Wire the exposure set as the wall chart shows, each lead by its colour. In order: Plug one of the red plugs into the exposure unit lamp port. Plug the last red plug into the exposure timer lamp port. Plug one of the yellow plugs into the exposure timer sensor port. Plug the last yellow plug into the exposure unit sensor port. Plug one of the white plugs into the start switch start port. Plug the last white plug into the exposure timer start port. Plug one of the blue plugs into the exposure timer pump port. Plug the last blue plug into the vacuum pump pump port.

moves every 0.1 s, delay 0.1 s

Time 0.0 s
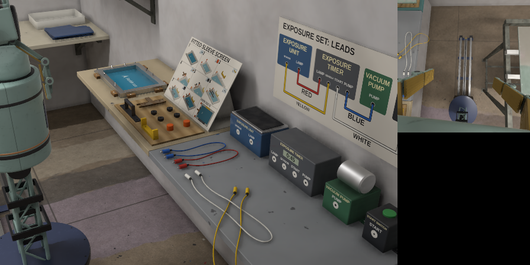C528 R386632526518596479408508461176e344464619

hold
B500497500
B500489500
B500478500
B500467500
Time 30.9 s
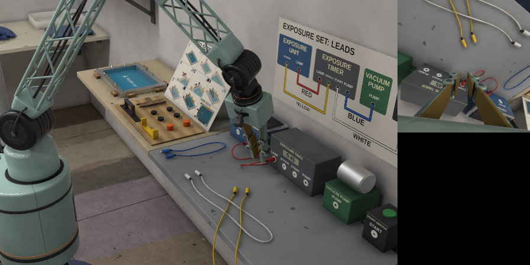C528 R554698583522594527421501561022e447544581

R483505462503472500500
R485508467502476501500
R489512474501482501500
R492514483501487501500
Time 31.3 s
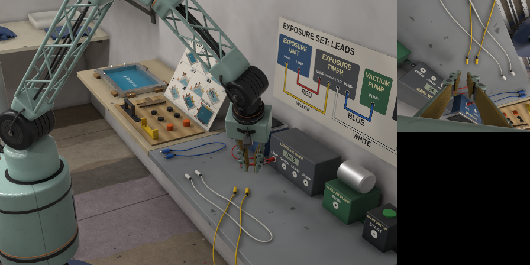C528 R546700566511592538403501525022e451549568

R496512492
R498508498499498501500
R499504500
R500501500
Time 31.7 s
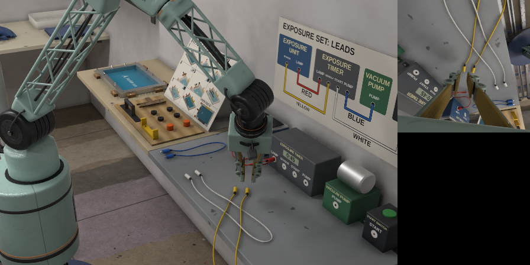C528 R544705562506591540401500513022e455553564

hold
R500500500500500500500
hold
hold
R500505501
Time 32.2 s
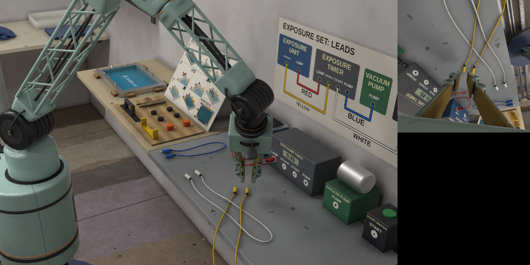C528 R544705562505592539401500513022e455553564

R501512503
R501521505
R501526505
R501525503
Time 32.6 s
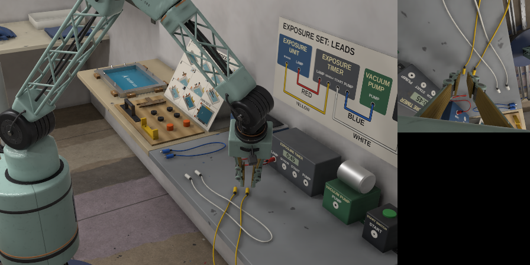C528 R544711563505592540401500513022e457555563

R501520501
R500512501
R500507500
R500503500
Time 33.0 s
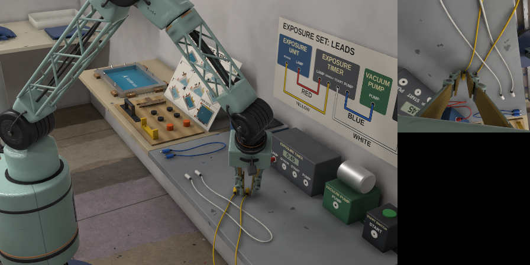C528 R544719564505592540401500513022e462559562

hold
hold
R500501500500500500490
R500501500500500500490
R500501500500500500490
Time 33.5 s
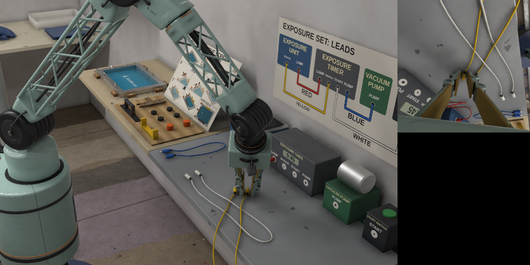C528 R544719564505592540401500513022e462559562

R499501500500500500487
hold
hold
R500497500
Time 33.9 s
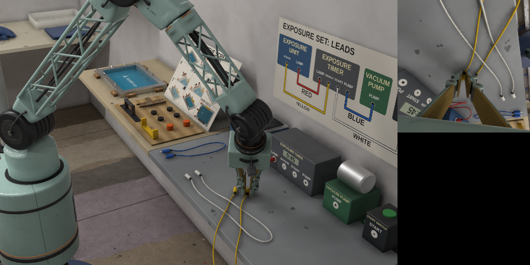C528 R544719564506592540401500513011e462559562

R500492500
R500482501
R501472502500501500500
R503468504500505501500
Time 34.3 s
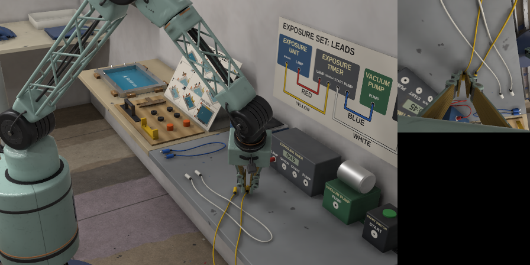C528 R544716564506592540401500514010e460557563

R507471507500510501500
R512480512500517500500
R515488517500525500500
R518495521501531499500
